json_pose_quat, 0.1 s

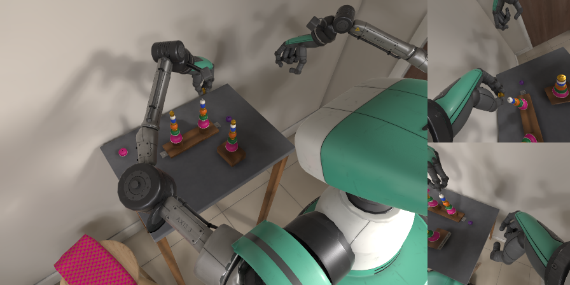R 515 -274 208, -12 41 -90, 99 0 -14, 17, tips 17 24 106, 17 69 108, 7 44 74, -10 40 66, -21 39 60. L 605 -15 206, 2 0 -100, -28 96 -1, 6, tips 14 -36 124, 24 -55 126, 7 -58 125, -10 -42 59, -22 -41 53. Base. Camera 39 348 841, 48 -34 -81, -59 -81 -1
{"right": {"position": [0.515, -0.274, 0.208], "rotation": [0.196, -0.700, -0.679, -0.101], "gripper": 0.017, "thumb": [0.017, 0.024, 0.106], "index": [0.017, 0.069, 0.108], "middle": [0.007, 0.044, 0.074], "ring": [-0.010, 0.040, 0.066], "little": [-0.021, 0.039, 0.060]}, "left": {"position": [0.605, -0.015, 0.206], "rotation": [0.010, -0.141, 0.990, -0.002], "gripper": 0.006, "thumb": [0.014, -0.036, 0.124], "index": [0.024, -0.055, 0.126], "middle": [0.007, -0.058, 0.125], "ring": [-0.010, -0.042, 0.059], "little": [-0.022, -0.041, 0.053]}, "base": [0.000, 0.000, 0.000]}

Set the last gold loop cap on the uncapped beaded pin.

{"right": {"index": [0.016, 0.070, 0.107]}, "left": {"position": [0.603, -0.009, 0.199], "rotation": [0.006, -0.129, 0.992, -0.001], "gripper": 0.000, "thumb": [0.015, -0.043, 0.123], "index": [0.023, -0.051, 0.125], "middle": [0.006, -0.055, 0.124], "ring": [-0.010, -0.041, 0.059], "little": [-0.021, -0.041, 0.054]}}
